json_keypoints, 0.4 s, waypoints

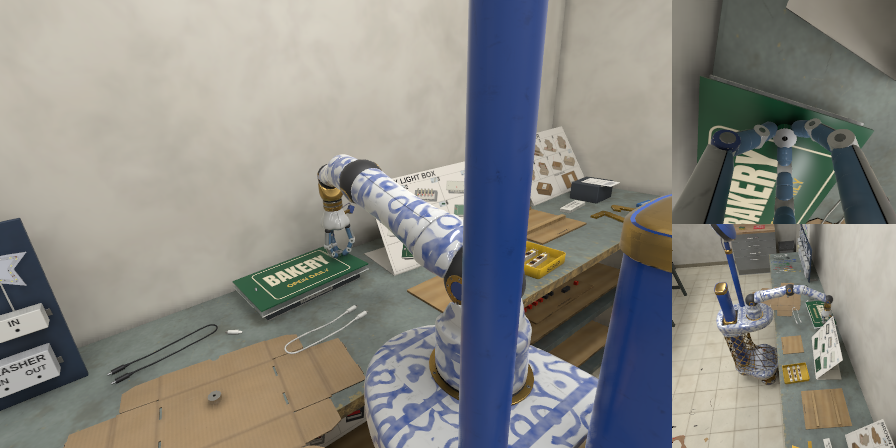R 695 -123 74, 1 -1 -100, -99 16 -1, 20, tips 0 -17 147, 17 9 147, -14 9 146. Base. Camera -248 418 594, 81 -47 -36, -53 -84 -10
{"arm": {"points": [693.4, -122.1, 194.0, 714.4, -126.1, 74.2, 674.9, -119.8, 73.7], "thumb": [0.0, -17.4, 147.1], "index": [17.3, 8.9, 146.8], "middle": [-14.5, 9.3, 145.5]}, "base": [0.0, 0.0, 0.000]}

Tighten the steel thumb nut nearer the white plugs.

{"arm": {"points": [693.5, -122.9, 193.7, 715.1, -124.9, 73.9, 674.4, -120.7, 73.4], "thumb": [0.0, -18.8, 147.2], "index": [18.4, 9.0, 146.9], "middle": [-15.6, 9.3, 145.6]}, "base": [-0.1, 0.0, 0.000]}
